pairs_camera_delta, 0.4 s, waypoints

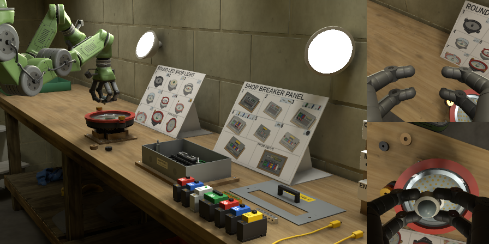R -322 -79 2082, 0 98 22, -76 -14 63, 17, tips 18 -18 130, 18 16 131, -18 15 130, -18 -17 131. L -430 -298 2265, 35 57 74, 87 10 -49, 36, tips 18 26 131, 18 -26 130, -18 -26 130, -18 26 131. Base. Camera 544, 0 -98 -22

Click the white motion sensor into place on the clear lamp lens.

R: position x=+11 y=-11 z=+48 rotation rx=+0.9 ry=+2.7 rz=+0.2 grip=-15 thumb thumb_x=+0 thumb_y=+3 thumb_z=-2 index index_x=+0 index_y=-8 index_z=-5 middle middle_x=+0 middle_y=-7 middle_z=-4 ring ring_x=+0 ring_y=+9 ring_z=-4 | L: position x=-1 y=+0 z=-1 thumb thumb_x=+0 thumb_y=+0 thumb_z=+0 index index_x=+0 index_y=+0 index_z=+0 middle middle_x=+0 middle_y=+1 middle_z=+0 ring ring_x=+0 ring_y=-1 ring_z=+0 | base forward=+0 left=+0 turn_left=+0.0
